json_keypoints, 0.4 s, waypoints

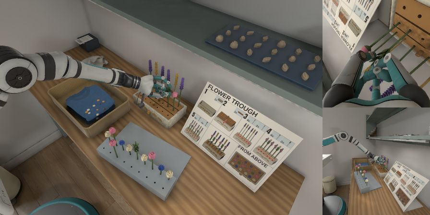R 878 -53 188, 71 -59 -38, 64 77 0, 24, tips 0 -13 148, -11 3 116, 13 19 146, -14 19 146, 21 7 90. Base. Camera 379 -506 847, 46 46 -76, 72 -69 2
{"arm": {"points": [793.0, 17.6, 234.0, 864.4, -70.0, 188.1, 892.3, -36.4, 188.2], "thumb": [0.0, -13.0, 147.7], "index": [-10.7, 3.3, 115.9], "middle": [13.5, 19.2, 145.7], "ring": [-13.6, 18.7, 145.7], "little": [20.5, 6.7, 90.3]}, "base": [0.0, 0.0, 0.000]}

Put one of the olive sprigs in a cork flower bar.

{"arm": {"points": [793.0, 17.4, 232.4, 862.6, -72.3, 186.4, 894.0, -34.4, 186.5], "thumb": [0.0, -17.0, 147.7], "index": [-12.9, 4.2, 111.6], "middle": [15.4, 21.2, 145.7], "ring": [-15.6, 20.7, 145.7], "little": [20.0, 6.9, 93.6]}, "base": [0.2, 0.0, 0.000]}
